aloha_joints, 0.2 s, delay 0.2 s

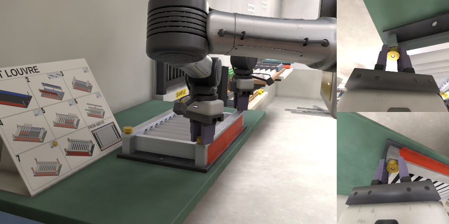R joints 90 79 -105 137 79 -80 -148, 334 -336 86, 1 0 -100, -46 89 0, 25. L joints 98 33 -112 127 85 -72 150, 383 105 86, 0 0 -100, 84 -54 0, 25. Torso joints 269. Base. Camera 199 1008 365, 29 -93 -23, -95 -30 2
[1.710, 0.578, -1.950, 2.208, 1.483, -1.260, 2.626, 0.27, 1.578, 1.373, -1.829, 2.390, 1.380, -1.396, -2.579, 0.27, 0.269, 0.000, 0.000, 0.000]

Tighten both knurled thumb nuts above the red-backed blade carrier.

[1.735, 0.568, -1.976, 2.207, 1.492, -1.236, 1.796, 0.17, 1.581, 1.370, -1.830, 2.387, 1.383, -1.402, -1.768, 0.16, 0.269, 0.000, 0.000, 0.000]
